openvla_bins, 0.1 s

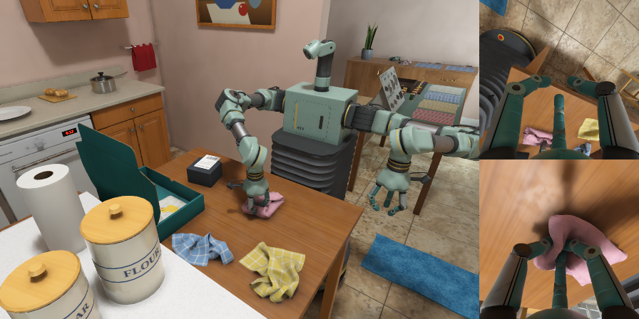R 64 181 1060, 7 82 57, 48 -53 70, 10, tips 0 -17 149, 8 8 147, -7 8 147. L 469 155 904, 1 87 49, 38 45 -81, 30, tips 0 23 146, 20 -12 146, -20 -12 147. Base. Camera 710, -1 -87 -50

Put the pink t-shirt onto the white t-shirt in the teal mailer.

128 128 128 128 128 128 0 128 128 128 128 128 128 128 128 128 128 128 128 128 128 128 54 128 128 128 128 128 128 128 128 128 128 128 128
